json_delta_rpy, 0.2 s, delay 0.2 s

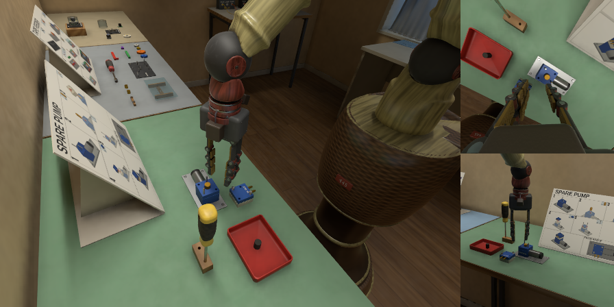R 606 -118 104, 0 -1 -100, 50 -86 1, 40. Camera 835 240 533, -44 -62 -66, -85 53 6

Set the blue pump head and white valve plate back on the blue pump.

{"arm": {"position": {"x": -15.0, "y": 8.8, "z": -15.3}, "rotation": {"roll": -0.1, "pitch": 0.0, "yaw": -9.8}, "grip": 0.47}}
